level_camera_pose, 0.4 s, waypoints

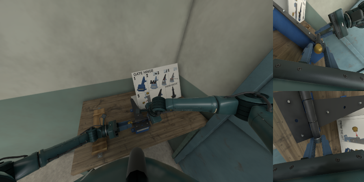R 82 503 344, -8 94 33, -30 -34 89, 18. L -45 506 300, 95 0 31, 27 -50 -82, 32. Base. Camera 574, 0 64 77, 100 0 0
R521626336492594533470466589018 L489626325595500531527450418032 B500500500

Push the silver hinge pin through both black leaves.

R519626336491594533469466589000 L489626325595499532505402483014
